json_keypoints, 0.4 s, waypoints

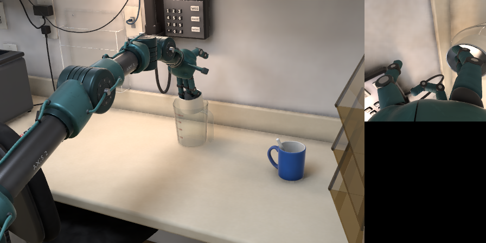R 1016 7 237, 83 -8 -56, -53 21 -82, 126, tips 0 -64 145, 35 64 147, 12 74 147, -12 99 132, -35 -22 98. Camera -410 -696 765, 80 43 -41, 46 -89 -5
{"arm": {"points": [916.4, 16.5, 304.3, 1054.5, -8.2, 297.3, 976.7, 23.0, 177.6], "thumb": [0.0, -63.6, 144.6], "index": [34.5, 63.5, 147.5], "middle": [11.5, 74.0, 146.7], "ring": [-11.5, 99.3, 132.1], "little": [-34.5, -21.5, 97.7]}}

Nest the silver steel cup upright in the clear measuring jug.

{"arm": {"points": [924.5, 17.2, 237.8, 1062.1, -7.4, 223.6, 978.0, 23.2, 108.1], "thumb": [0.0, -62.6, 144.6], "index": [34.5, 52.0, 149.3], "middle": [11.5, 74.4, 146.5], "ring": [-11.5, 107.8, 124.0], "little": [-34.5, -21.5, 97.6]}}
